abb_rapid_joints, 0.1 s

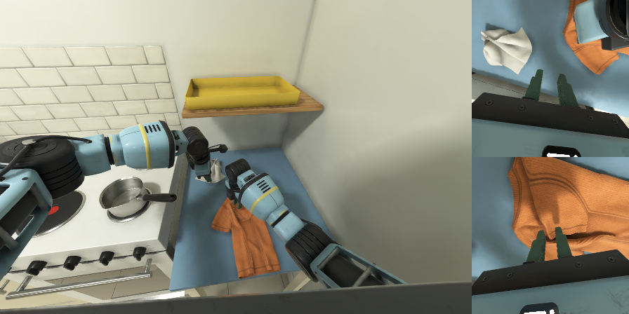R joints 49 -7 -35 63 18 -101 91, 498 -30 842, 0 0 -100, -83 -55 0, 19. L joints 98 21 -104 79 84 -65 -26, 556 87 968, 20 -9 -97, -98 -8 -20, 28. Torso joints 514. Base. Head -3 40. Camera 102 -4 1448, 76 -4 -64, -5 -100 0
T_ROB_R: MoveAbsJ [48.9,-6.6,-34.6,63.4,17.8,-100.6,91.1], vmax, fine, tool0;
T_ROB_R: g_MoveTo 19.3;
T_ROB_L: MoveAbsJ [97.7,20.6,-104.1,78.7,84.4,-65.3,-25.5], vmax, fine, tool0;
T_ROB_L: g_MoveTo 28.2;
Set_torso [514.0];
Set_base [0.0,0.0,0.0];
Set_head [-2.8,40.1];

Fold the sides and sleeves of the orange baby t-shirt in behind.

T_ROB_R: MoveAbsJ [49.5,-6.5,-34.1,65.9,18.0,-103.7,91.4], vmax, fine, tool0;
Set_base [0.1,-0.1,0.0];
